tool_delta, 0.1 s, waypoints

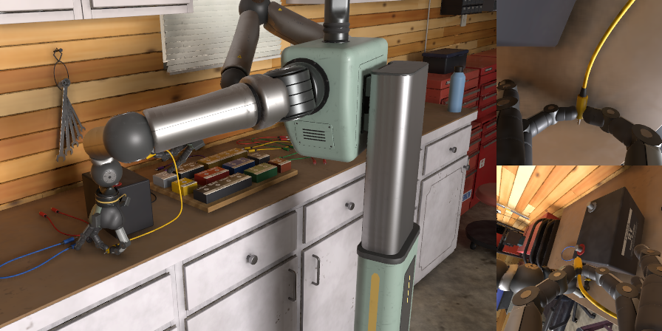R -265 424 1325, -88 47 -11, 28 68 68, 6, tips 0 -14 144, 23 77 145, 0 10 146, -23 77 145. L -387 654 1177, -10 99 5, 91 11 -41, 5, tips 0 13 128, 23 -86 142, 0 -10 130, -23 -87 141. Base. Camera 658, -1 33 94, 100 2 0

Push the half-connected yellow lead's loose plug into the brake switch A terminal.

R506518488492495518494t500509496i500500500m500483492r500501500 L502497479501501500495t500493496i500497498m500513492 B500500500
